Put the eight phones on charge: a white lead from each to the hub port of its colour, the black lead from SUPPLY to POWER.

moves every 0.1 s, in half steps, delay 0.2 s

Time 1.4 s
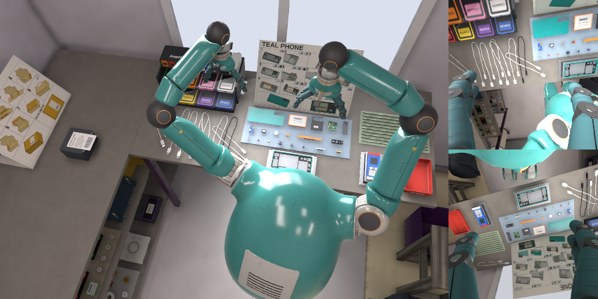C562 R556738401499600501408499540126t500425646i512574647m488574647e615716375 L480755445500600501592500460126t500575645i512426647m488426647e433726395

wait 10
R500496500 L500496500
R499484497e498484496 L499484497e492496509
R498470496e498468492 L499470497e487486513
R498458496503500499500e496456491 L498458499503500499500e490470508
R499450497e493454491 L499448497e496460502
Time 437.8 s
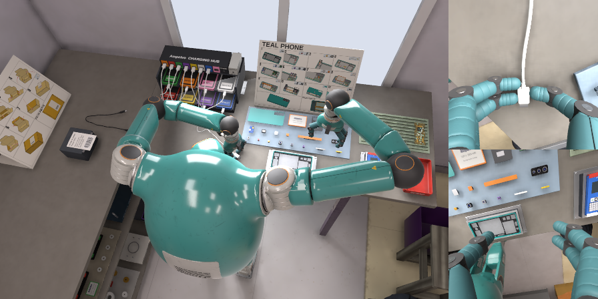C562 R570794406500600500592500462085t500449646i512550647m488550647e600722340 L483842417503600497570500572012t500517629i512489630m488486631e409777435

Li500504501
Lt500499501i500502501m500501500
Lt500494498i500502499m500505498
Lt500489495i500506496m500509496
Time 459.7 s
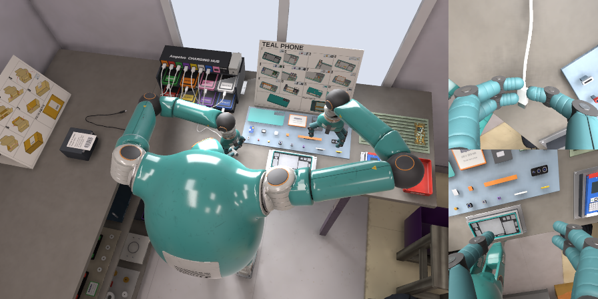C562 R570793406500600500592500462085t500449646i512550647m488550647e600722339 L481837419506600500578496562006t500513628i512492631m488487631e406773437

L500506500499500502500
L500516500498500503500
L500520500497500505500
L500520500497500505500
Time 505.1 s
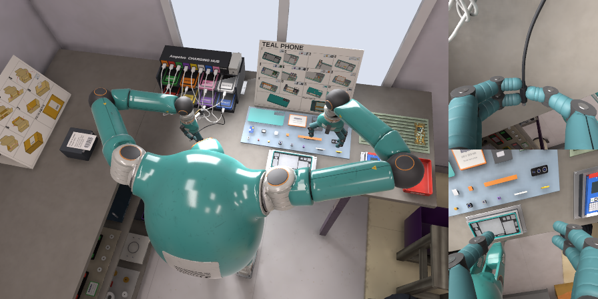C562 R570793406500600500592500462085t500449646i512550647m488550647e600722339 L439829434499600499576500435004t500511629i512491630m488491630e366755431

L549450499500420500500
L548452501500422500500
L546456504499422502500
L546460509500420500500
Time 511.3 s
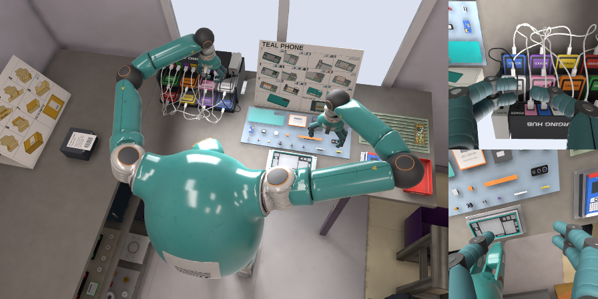C562 R570794406500600500592500462085t500449646i512550647m488550647e600722339 L460786476501600503403501525016t500517629i512484630m488484631e397738441

L407488445496496500500
L419492452497496501500
L433494460497498501500
L452494471
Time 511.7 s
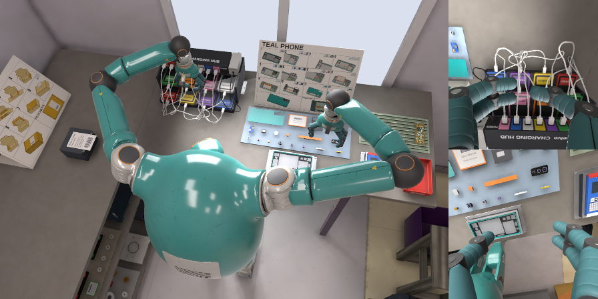C562 R570793406500600500592500462085t500449646i512550647m488550647e600722339 L440784464501600502402501522016t500517629i512484630m488484631e374736435

L467496481497498501500
L483498490
hold
hold
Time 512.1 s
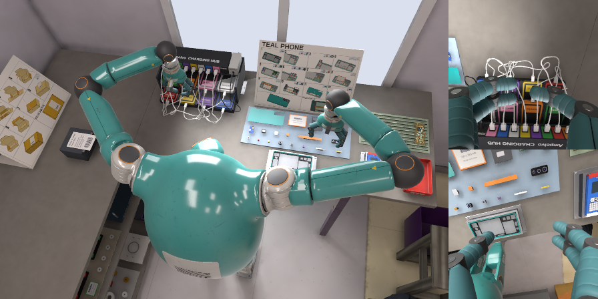C562 R570793406500600500592500462085t500449646i512550647m488550647e600722339 L430783458501600500402501521016t500517629i512484630m488484631e363735429

hold
hold
hold
hold
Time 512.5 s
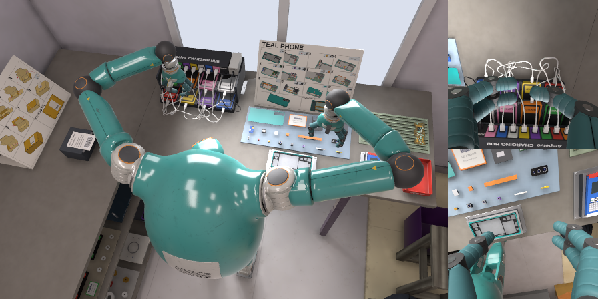C562 R570794406500600500592500462085t500449646i512550647m488550647e600722339 L430783458500600500402500521016t500517629i512484630m488484631e362735429

hold
hold
hold
hold
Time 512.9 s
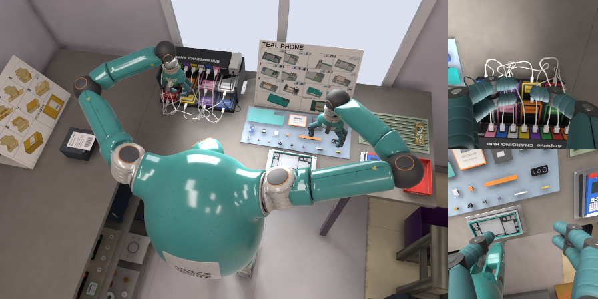C562 R570793406500600500592500462085t500449646i512550647m488550647e600722339 L430783458500600500402500521016t500517629i512484630m488484631e362735429

hold
hold
hold
hold
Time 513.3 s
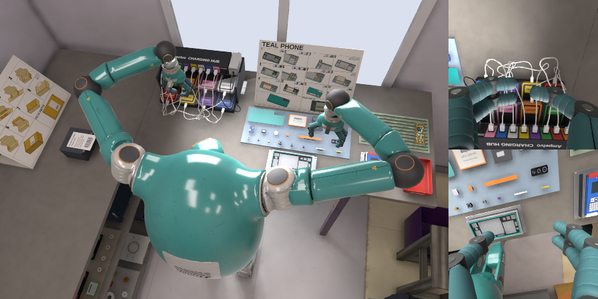C562 R570793406500600500592500462085t500449646i512550647m488550647e600722339 L430783458500600500402500521016t500517629i512484630m488484631e362735429

done
